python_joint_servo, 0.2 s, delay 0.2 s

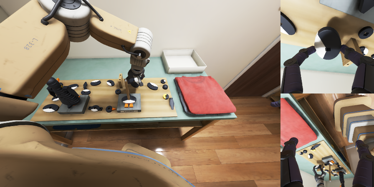R joints 146 60 -113 119 -84 40 -19, 322 -319 1040, 5 26 -96, -98 18 0, 126, tips 0 -74 146, 0 74 147. L joints 113 6 -125 87 -70 2 121, 496 210 868, 29 26 -92, -67 74 -1, 52, tips 0 36 145, 0 -32 146. Torso joints 435. Base. Head 20 52. Camera 98 24 1297, 58 21 -79, 34 -94 0
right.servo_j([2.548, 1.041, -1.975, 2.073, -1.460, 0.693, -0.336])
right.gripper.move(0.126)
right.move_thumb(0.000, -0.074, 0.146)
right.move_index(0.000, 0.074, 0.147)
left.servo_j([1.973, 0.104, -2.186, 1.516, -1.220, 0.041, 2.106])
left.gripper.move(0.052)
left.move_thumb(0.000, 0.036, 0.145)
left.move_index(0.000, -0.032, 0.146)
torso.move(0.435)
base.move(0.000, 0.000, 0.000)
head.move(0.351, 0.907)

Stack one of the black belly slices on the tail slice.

right.servo_j([2.545, 1.041, -1.976, 2.073, -1.458, 0.690, -0.334])
left.servo_j([2.195, 0.230, -2.116, 1.784, -1.081, 0.072, 1.634])
left.gripper.move(0.037)
left.move_thumb(0.000, 0.006, 0.136)
left.move_index(0.000, 0.007, 0.131)
head.move(0.348, 0.907)
